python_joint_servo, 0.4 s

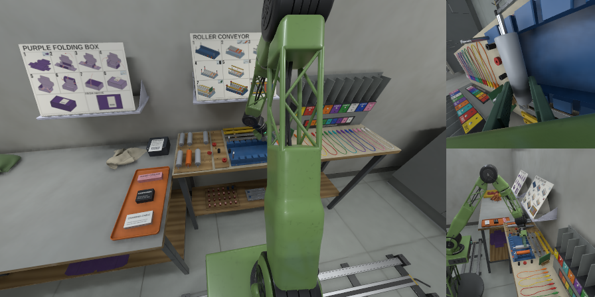R joints 6 32 124 -68 44 54, 686 -224 55, -1 -64 -77, 1 77 -64, 31. Torso joints 553. Base. Camera 23 182 627, 74 -11 -66, -15 -99 0
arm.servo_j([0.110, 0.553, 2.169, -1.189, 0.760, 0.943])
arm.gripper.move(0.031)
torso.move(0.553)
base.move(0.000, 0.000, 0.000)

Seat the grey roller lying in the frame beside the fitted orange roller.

arm.servo_j([0.111, 0.563, 2.172, -1.201, 0.754, 0.948])
arm.gripper.move(0.022)
